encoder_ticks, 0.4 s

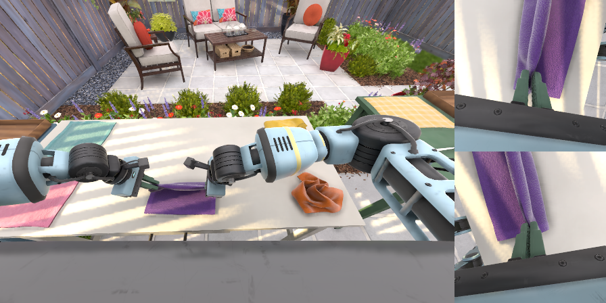R joints 100 14 -102 109 -120 62 11, 404 65 870, 19 33 -92, 98 -1 20, 3. L joints 117 67 -122 125 -103 45 -35, 404 254 869, 18 -33 -93, -98 3 -20, 8. Torso joints 453. Base. Head 0 52. Camera 161 0 1362, 62 0 -78, 0 -100 0
3187,2212,891,3287,683,2759,2168,3,3375,2814,658,3465,877,2555,1648,8,453,0,0,2048,2047,2634

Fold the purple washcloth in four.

3139,2199,842,3343,508,2792,2274,4,3293,2853,645,3526,640,2497,1774,5,453,0,0,2048,2049,2634
